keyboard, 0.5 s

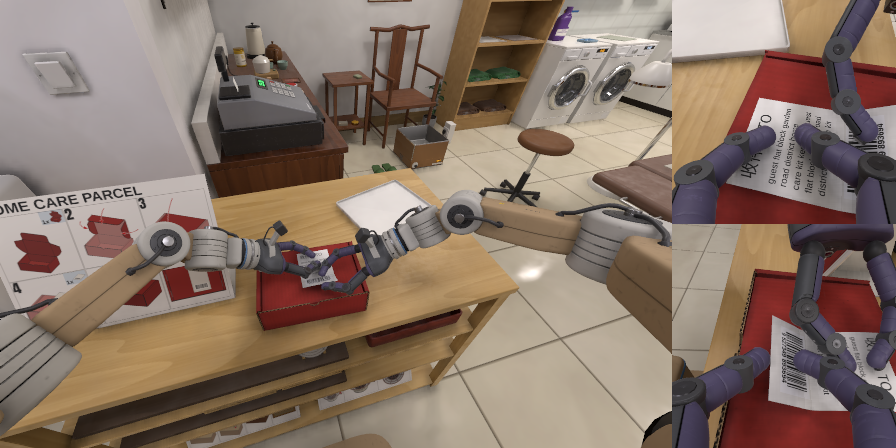R -21 477 342, -85 50 -15, -21 -7 97, 16, tips 0 -18 146, 0 15 147. L -55 489 403, 73 56 38, 46 0 -89, 13, tips 0 16 146, 0 -14 146. Base. Camera 582, 0 68 73, 100 0 0

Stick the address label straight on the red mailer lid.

R> d2 r3 s8 i1 x3 thumb 0 4 1 L> z6 index 0 -1 0
